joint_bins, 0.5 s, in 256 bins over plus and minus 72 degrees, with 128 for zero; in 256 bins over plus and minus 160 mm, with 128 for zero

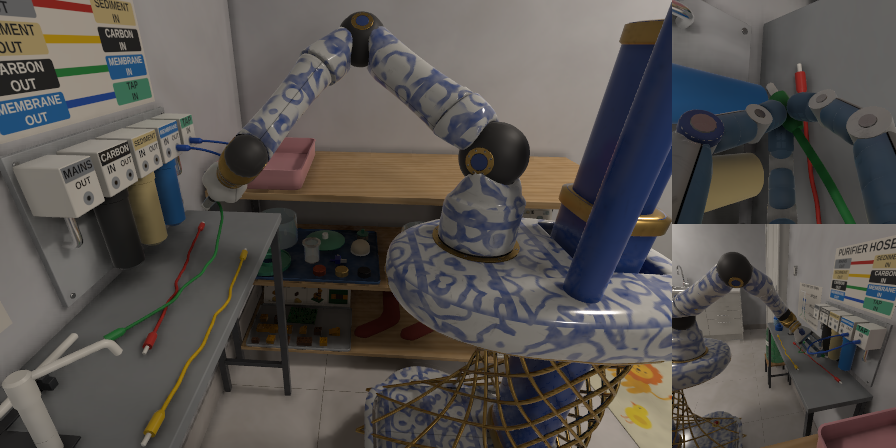R joints 42 55 59 112 61 -75 119, 628 -138 904, 55 -61 -57, -46 35 -82, 6, tips 0 -7 145, 12 4 146, -12 4 146. Torso joints 495. Base. Camera 297 602 1226, 5 -89 -46, -100 -6 1

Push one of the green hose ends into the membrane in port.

147 111 142 136 124 165 93 0 128 128 128 128 128 128 128 128 128 128 128 128 128
